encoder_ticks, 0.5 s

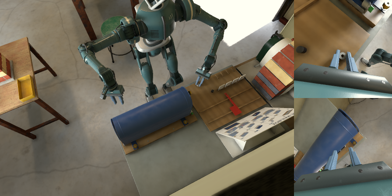R joints 121 78 -109 93 -87 85 48, 473 -473 1067, 29 0 -96, -53 -83 -16, 36. L joints 37 53 -65 106 64 -45 -15, 443 150 775, 29 -50 -82, -87 -50 -1, 21. Torso joints 391. Base. Camera 1036 -450 2023, -47 13 -87, 41 91 -9
3429,2935,809,3108,1054,3021,2594,36,2470,2648,1305,3252,2775,1535,1878,21,391,0,0,2048

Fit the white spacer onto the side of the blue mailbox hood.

3429,2936,809,3108,1054,3020,2594,36,2484,2647,1304,3308,2690,1498,1922,16,391,0,0,2048
